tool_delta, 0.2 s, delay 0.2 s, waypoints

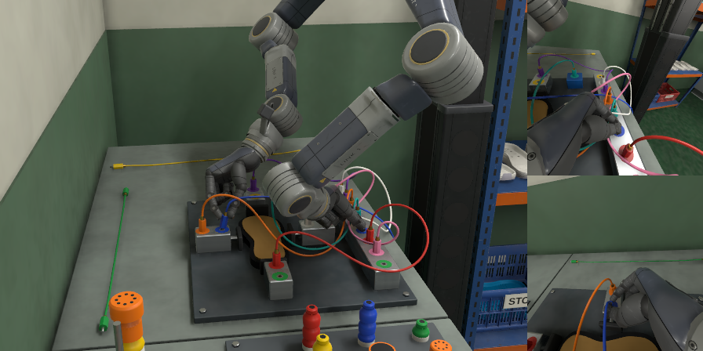R -75 513 1068, 1 73 -68, -100 5 3, 1, tips 20 36 124, 17 58 125, 7 45 63, -10 43 56, -22 42 51. L 180 528 1049, 71 70 11, 14 2 -99, 0, tips 13 -46 125, 17 -53 126, 6 -45 63, -11 -43 56, -22 -42 51. Base. Camera 593, 0 38 93, 100 0 0

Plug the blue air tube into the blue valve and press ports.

R499500501500498501511t494491500i498508500m499498510r500498507l502498508 L500500500500499500500t507460477i508539475m500500499r501500500l501501501 B500500500
